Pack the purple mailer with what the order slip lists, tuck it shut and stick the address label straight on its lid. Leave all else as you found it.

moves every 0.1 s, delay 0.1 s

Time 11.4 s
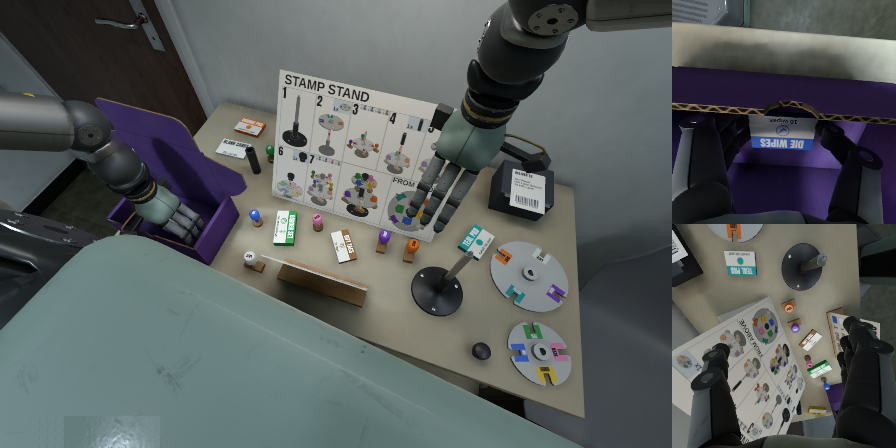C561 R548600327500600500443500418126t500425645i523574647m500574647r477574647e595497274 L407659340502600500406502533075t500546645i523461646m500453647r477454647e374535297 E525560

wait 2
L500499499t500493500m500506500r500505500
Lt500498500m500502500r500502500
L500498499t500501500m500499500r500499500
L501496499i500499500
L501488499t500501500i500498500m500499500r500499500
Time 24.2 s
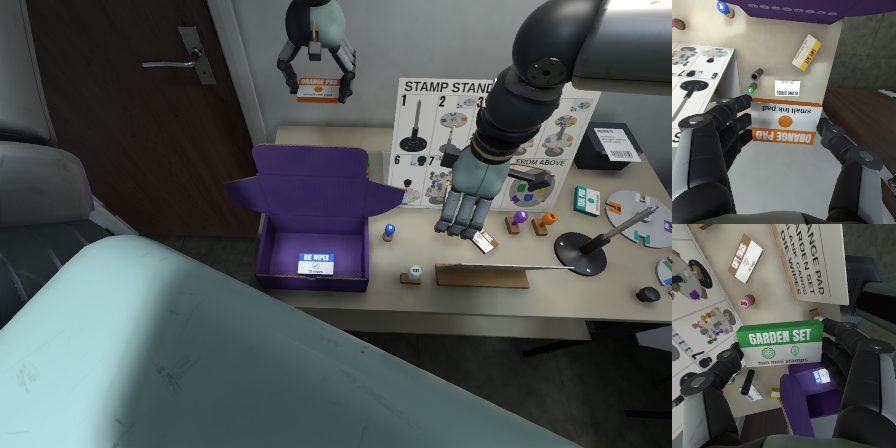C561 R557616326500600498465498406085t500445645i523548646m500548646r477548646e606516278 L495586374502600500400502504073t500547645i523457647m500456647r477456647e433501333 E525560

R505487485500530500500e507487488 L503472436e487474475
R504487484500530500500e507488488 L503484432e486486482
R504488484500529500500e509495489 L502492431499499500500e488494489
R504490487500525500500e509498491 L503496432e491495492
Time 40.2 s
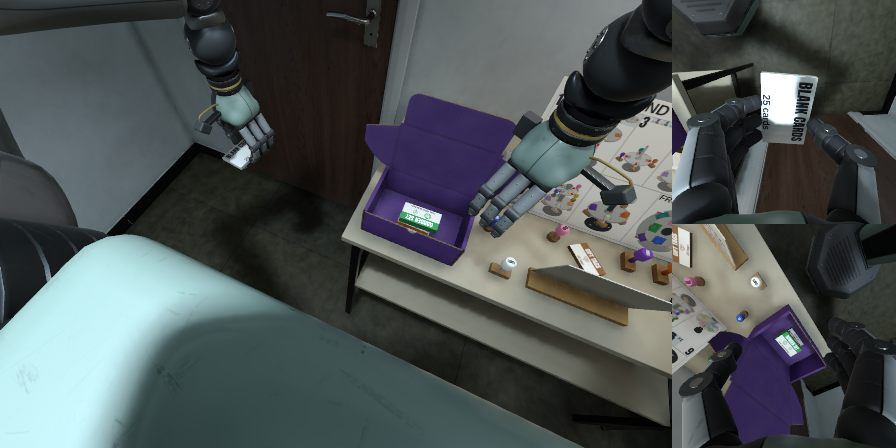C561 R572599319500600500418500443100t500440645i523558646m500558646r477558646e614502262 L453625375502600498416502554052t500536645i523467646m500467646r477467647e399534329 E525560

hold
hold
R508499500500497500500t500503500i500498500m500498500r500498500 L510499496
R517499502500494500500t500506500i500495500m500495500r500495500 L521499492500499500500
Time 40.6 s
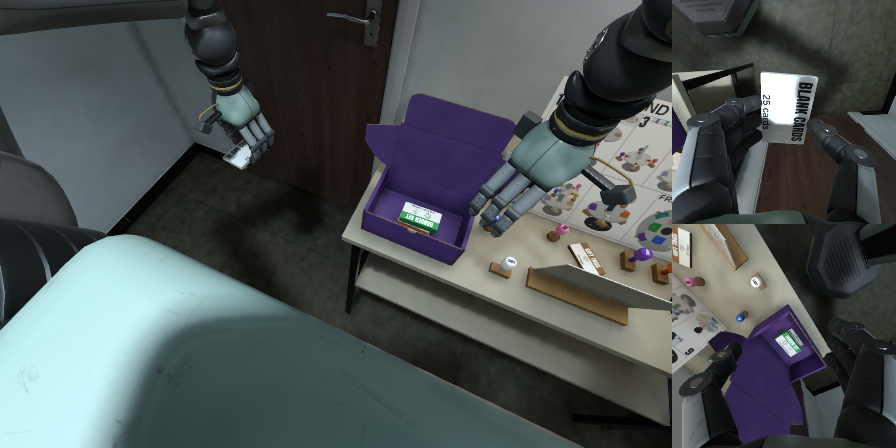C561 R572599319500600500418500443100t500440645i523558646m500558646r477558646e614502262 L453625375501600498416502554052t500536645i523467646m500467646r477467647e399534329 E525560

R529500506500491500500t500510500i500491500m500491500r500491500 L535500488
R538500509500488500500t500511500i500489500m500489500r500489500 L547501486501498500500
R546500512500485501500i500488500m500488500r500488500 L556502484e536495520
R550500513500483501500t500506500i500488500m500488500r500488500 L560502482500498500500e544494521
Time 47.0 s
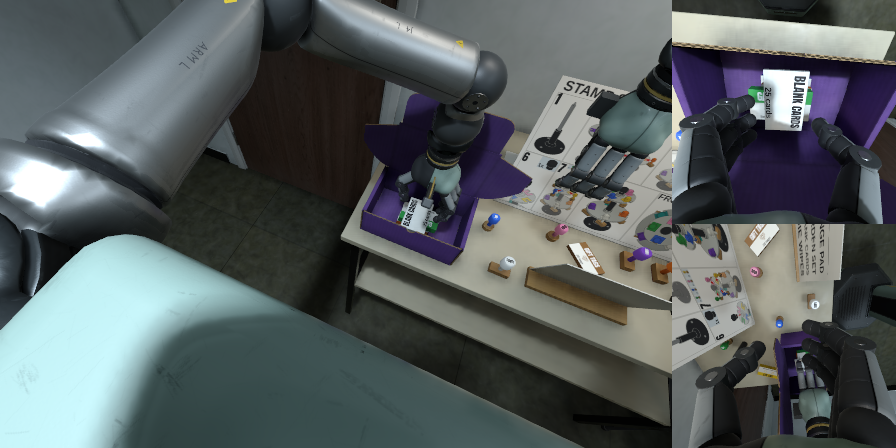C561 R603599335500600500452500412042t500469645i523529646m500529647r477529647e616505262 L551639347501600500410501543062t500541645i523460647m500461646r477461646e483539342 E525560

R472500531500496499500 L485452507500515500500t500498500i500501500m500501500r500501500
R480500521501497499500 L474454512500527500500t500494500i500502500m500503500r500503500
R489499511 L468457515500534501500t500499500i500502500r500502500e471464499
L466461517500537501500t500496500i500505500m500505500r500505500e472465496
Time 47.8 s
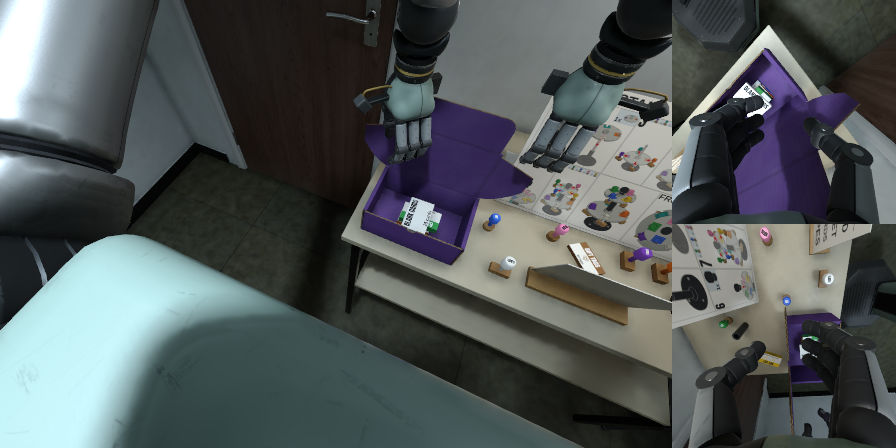C561 R593600347501600500458501409042t500469645i523529646m500529647r477529647e605507274 L531606361501600499474501597045t500531645i523469647m500469647r477469647e463513340 E525560

R499500499 L487487534500538501500t500495499i500504499m500504499r500504499
L490490533500536501500t500500501i500502500m500501500r500501500e512491493
L492492527501530501500t500501500i500501500
L494493520501522500500
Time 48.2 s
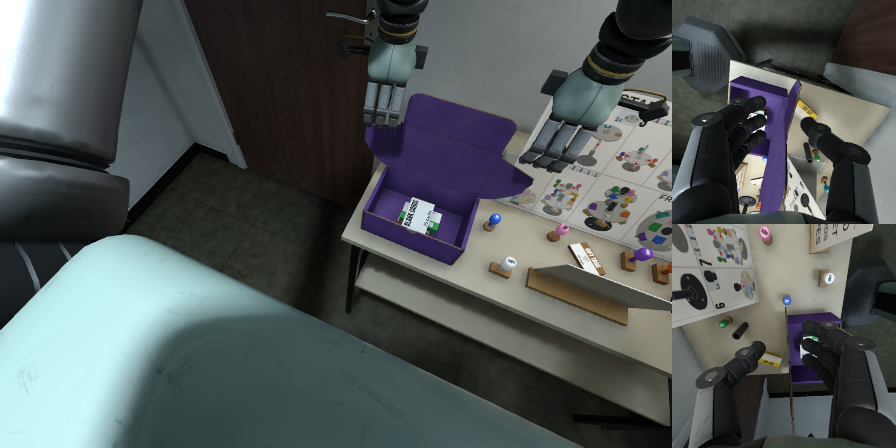C561 R593600347501600500458501409042t500469645i523529646m500529647r477529647e605507274 L526600376500600499529501596040t500529645i523471646m500472646r477471646e464507337 E525560

L497496509501511500500t500501500e506504502
hold
L499500499
L500500499500500500500
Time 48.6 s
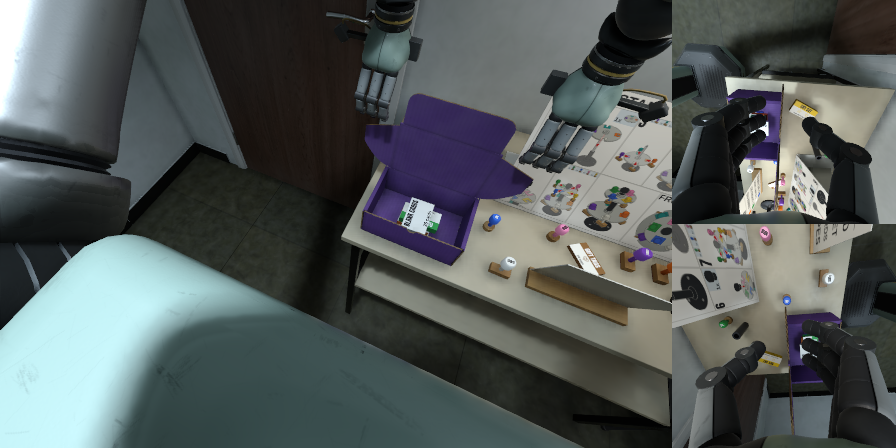C561 R593600347501600500458501409042t500469645i523529646m500529647r477529647e605507274 L525599380500600500543500590042t500531645i523471646m500471646r477471647e465507337 E525560

hold
hold
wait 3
L500499498
hold
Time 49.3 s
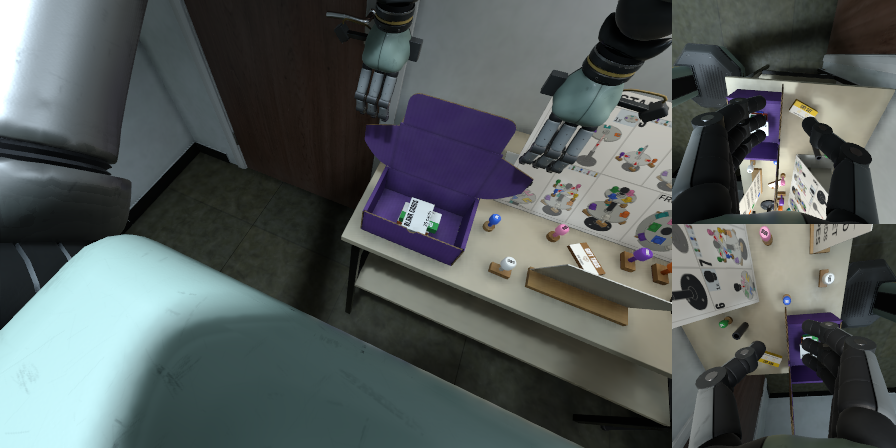C561 R593600347501600500458501409042t500469645i523529646m500529647r477529647e605507274 L525600380500600500543500590042t500531645i523471646m500471646r477471647e465507337 E525560

hold
hold
R499506498t500503500i500497500m500496500r500496500 L500510496t500497500i500503500m500503500r500503500
R498514498499500501500t500505500i500495500m500495500r500495500 L501521493t500495500i500505500m500505500r500505500
R497521498m500495500r500495500 L502528494t500495500r500505500e501522510
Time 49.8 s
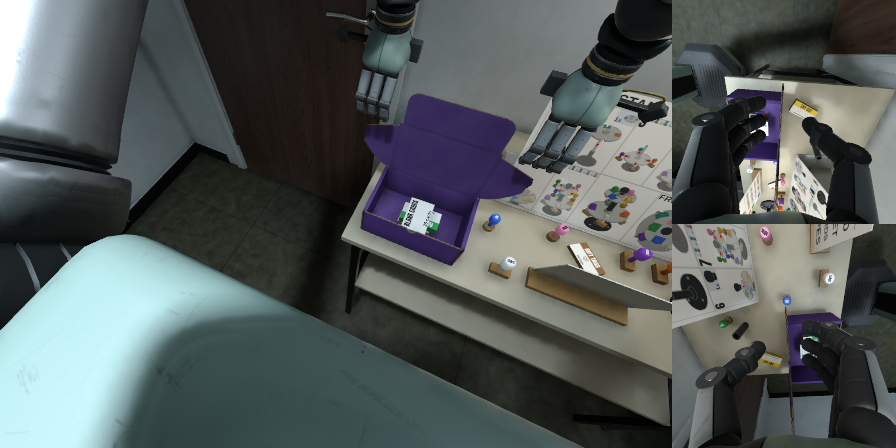C561 R593601347501600501458501409041t500469645i523529646m500528647r477529647e605508274 L525601379500600500543500590041t500530645i523471646m500471646r477471647e465508338 E525560

R496524498t500505500i500495500m500495500r500495500 L502529496t500495500i500505500m500505500r500505500e501526511
R497525498t500505500i500495500m500495500r500495500 L500528497t500495500i500505500m500505500r500505500e502522508
R498522498i500495500m500495500r500495500 L500522498t500495500r500505500e504516505
R499519498t500504500i500495500m500495500r500495500 L500512498t500495500i500505500m500505500r500505500e504510503
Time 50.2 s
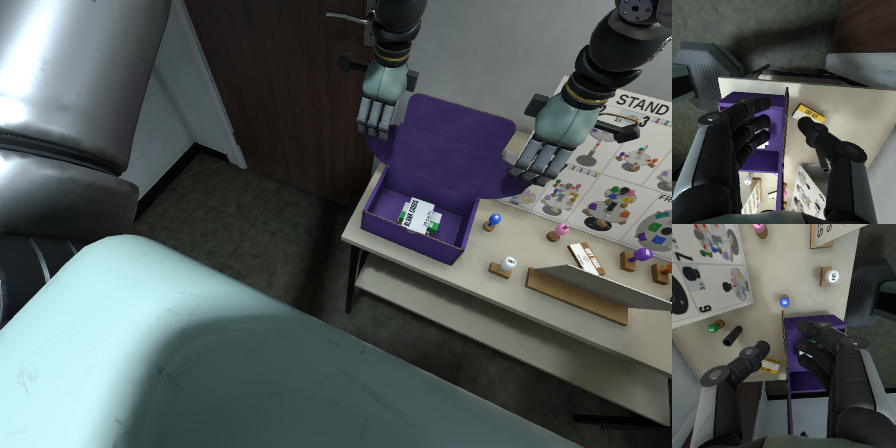C561 R592611347500600499458499409029t500475645i523523646m500522647r477522647e606513276 L526614378500600500543500590030t500525645i523477646m500477646r477477647e465516341 E525560

R500516498t500504500i500495500m500495500r500495500 Lt500495500i500505500m500505500r500505500e503504501
R499509499t500504500i500495500m500495500r500495500 Lt500495500r500505500
Rt500504500i500495500m500495500r500495500 L499499499t500495500i500505500m500505500r500505500
Rt500504500i500495500m500495500r500495500 Lt500495500i500505500m500505500r500505500
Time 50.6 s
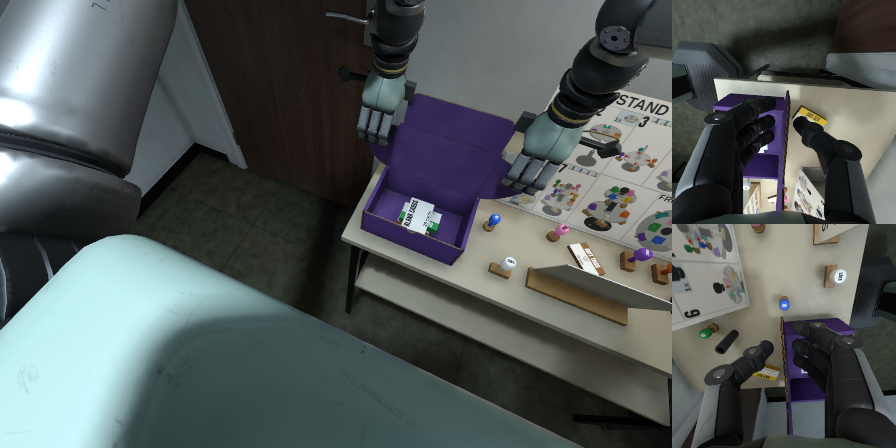C561 R592618347500600499457499409019t500479645i523517646m500516647r477517647e607517278 L526617378500600500543500590019t500519645i523483646m500483646r477483647e465518342 E525560

Rt500504500i500495500m500495500r500495500 Lt500495500r500505500
Rt500504500i500495500m500494500r500495500 Lt500495500i500505500m500505500r500505500
R500499498t500504500i500495500m500494500r500495500 Lt500495500i500505500m500505500r500505500
Rt500504500i500495500m500494500r500495500 Lt500495500i500505500m500505500r500505500
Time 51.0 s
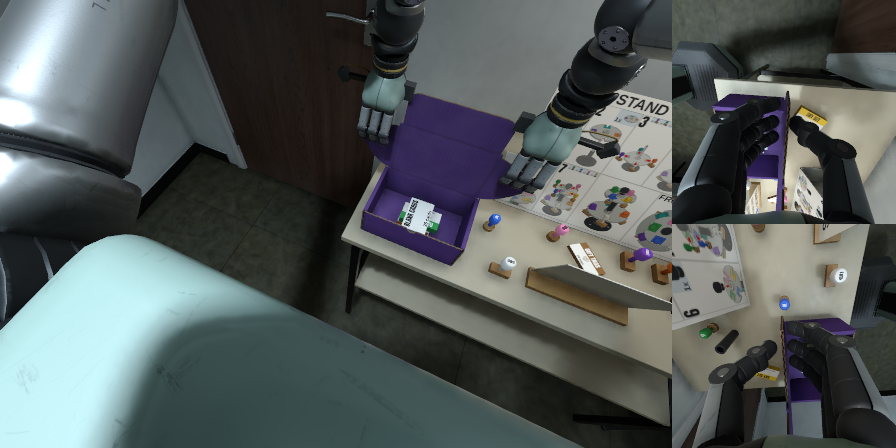C561 R591618347500600500458499409010t500483645i523512647m500511647r477511647e607517278 L526617378500600500543500590009t500514645i523487646m500487646r477488647e465518342 E525560

Rt500504500i500495500m500495500r500495500 Lt500495500i500505500m500505500r500505500
Rt500504500i500495500r500495500 Lt500501500i500505500m500505500r500505500
Rt500504500m500499499 Lt500498499i500501499m500500499r500501499
Rt500501500i500499500m500498499r500498499 Lt500494498i500502499m500501499r500502499
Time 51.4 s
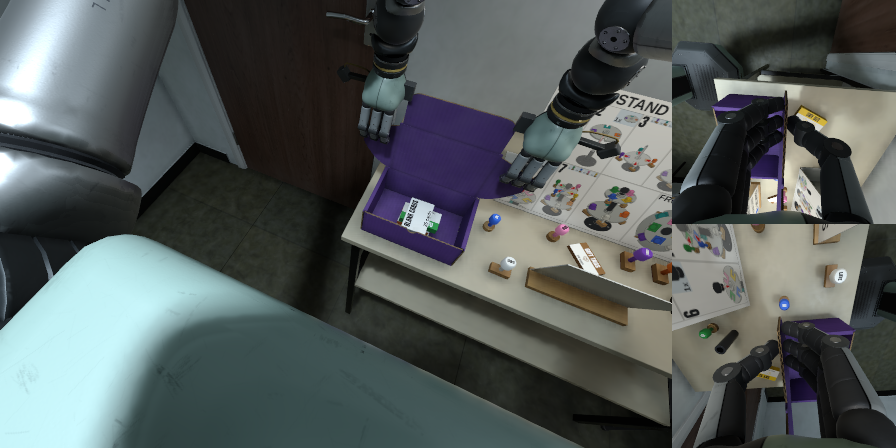C561 R592618347500600500458499409001t500487645i523506647m500506647r477506647e607517278 L526617378500600500543500590001t500511645i523492647m500493647r477493647e465518342 E525560

Rt500505498i500498499m500496498r500497498 Lt500489495i500502498m500502498r500503498
Rt500509495i500496497m500493497r500495497 Lt500488495i500504498m500504498r500504498
Rt500510495r500494497 Li500505498m500505498r500505498
Rt500510496i500496498m500493498
Rr500494498
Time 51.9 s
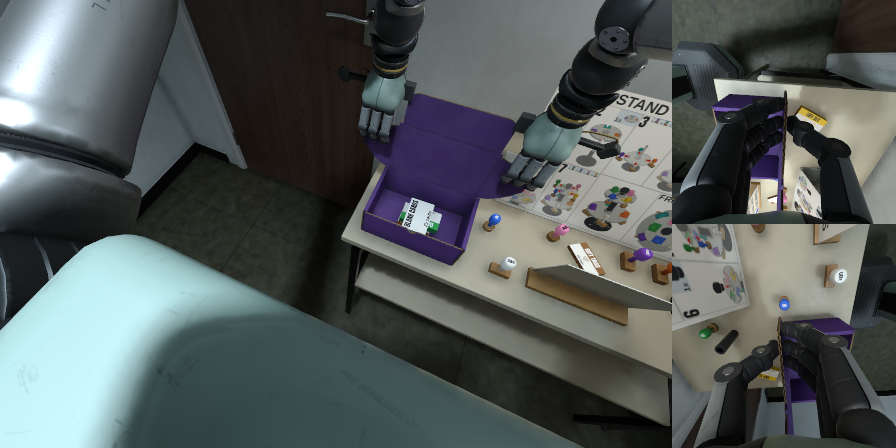C561 R592618347500600499458499409000t500488644i523505646m500505647r477505646e607517278 L526617378500600500543500590000t500509645i523492646m500493646r477493646e465518342 E525560

hold
Rm500493497
R499499498500503500500 L499499497500497499500
R499499496500507500500 L499499496500493499500
R497499495500511500500 L498499494500489500500
R496499494500515500500 L497499493500485500500
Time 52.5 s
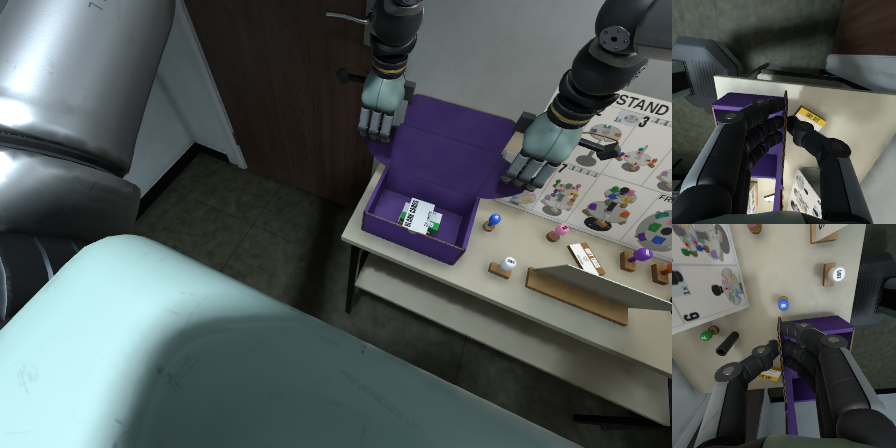C561 R591618346500600499453499412000t500488645i523504646m500504647r477505647e608518277 L526617377500600500538500592000t500509645i523493646m500493646r477493647e464519342 E525560

R496499493501517499500 L498499492500483500500
R495499492501518499500 L498499491500481500500
R494499493500519500500 L499499490500481500500m500505498r500507497
R493499493500520500500e500503501 L499499490500481500500
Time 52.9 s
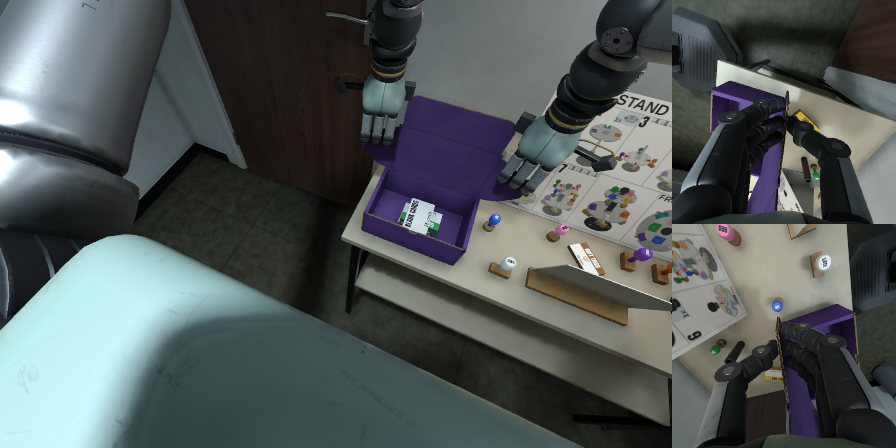C561 R590618344500600500433500426000t500488645i523503646m500504647r477506647e610519276 L525617374500600500514500599000t500509645i523494646m500493646r477492647e462520343 E525560

R492499494500520500500t500511495i500499500r500492496e500503501 L500499490500480500500e500502501
R492499494500521500500e500504502 L501499490501479500500
R492499495500521500500 L502499490501479500500
R491499495500521500500 L502499490500479500500
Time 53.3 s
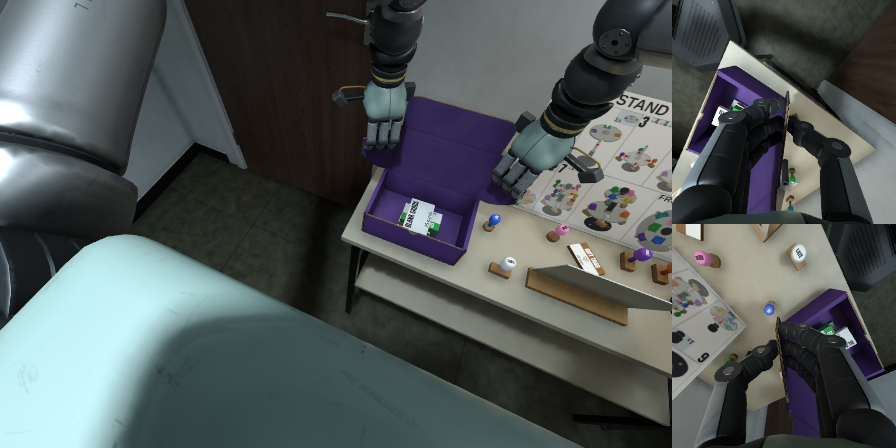C561 R587618341500600500414500449000t500488645i523503646m500504647r477505647e611520275 L525617371500600500484500599000t500509645i523494646m500493646r477493647e460521344 E525560

R491499496500522500500 L503499490500478500500
R491499497500522500500 L504499490500478500500
R491499497500521500500e497502503 L504499491500479500500e506496498
R491499498501520500500r500494497e494496503 L504499492500480500500e507494497
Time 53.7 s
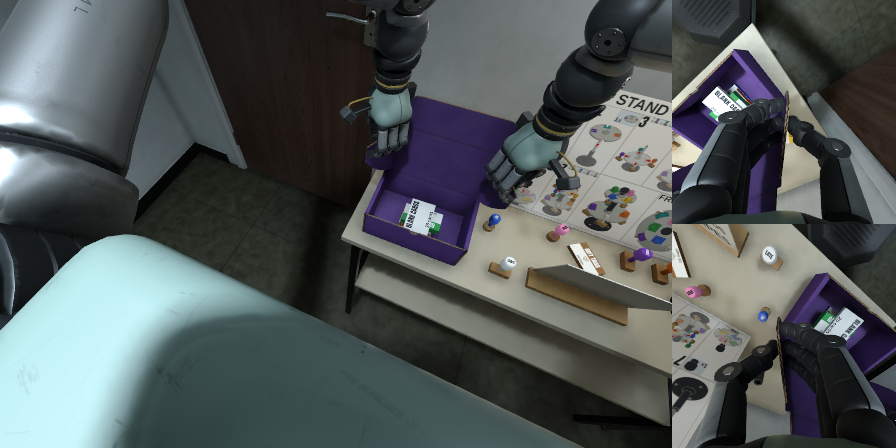C561 R583618340500600499402500479000t500488645i523504646m500504647r477505646e612522276 L526617367500600500453500588000t500509645i523494646m500493646r477493647e459523344 E525560

R491499498501519500500e494497504 L505498492500481500500e506500499
R491499499500519500500 L505499492500481500500e506505501
R491500499501519499500 L505500492501480499500e504505501
R490501498503520499500 L505500491503480498500e501503501
